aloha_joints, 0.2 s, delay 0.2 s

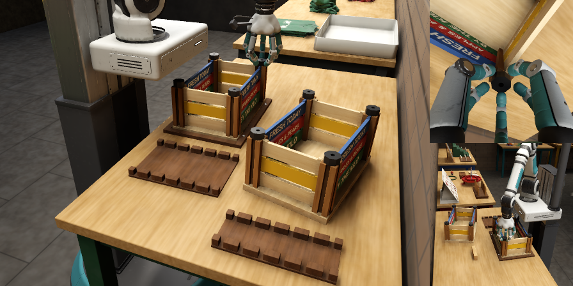R joints -49 15 130 0 35 -19, 319 299 163, 1 0 -100, 37 93 0, 42, tips 0 -29 146, 28 -8 146, 17 24 146, -17 23 146, -27 -9 146. Torso joints 723. Base. Camera 630 -880 558, -32 80 -51, 93 38 0
[-0.856, 0.254, 2.269, -0.007, 0.614, -0.328, 0.26, 0.000, -0.029, 0.146, 0.028, -0.008, 0.146, 0.017, 0.024, 0.146, -0.017, 0.023, 0.146, -0.027, -0.009, 0.146, 0.723, 0.000, 0.000, 0.000]

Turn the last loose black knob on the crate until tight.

[-0.854, 0.257, 2.263, -0.007, 0.623, -1.160, 0.27, 0.000, -0.029, 0.146, 0.028, -0.008, 0.146, 0.017, 0.024, 0.146, -0.017, 0.023, 0.146, -0.028, -0.009, 0.146, 0.723, 0.000, 0.000, 0.000]
